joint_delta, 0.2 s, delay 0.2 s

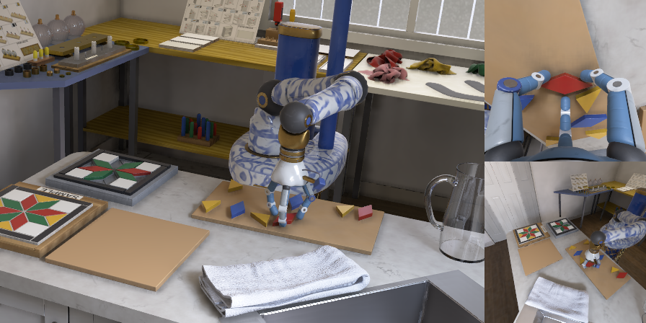R joints -61 69 -83 80 68 87 38, 562 202 30, -1 0 -100, 59 -81 -1, 54, tips 0 -35 146, 30 18 147, -30 18 146. Torso joints 523. Base. Camera 2135 602 789, -88 -29 -36, -34 94 7

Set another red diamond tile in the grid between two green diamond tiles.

R500500500500500499500490t500505500i495497500m504497500 B500500500
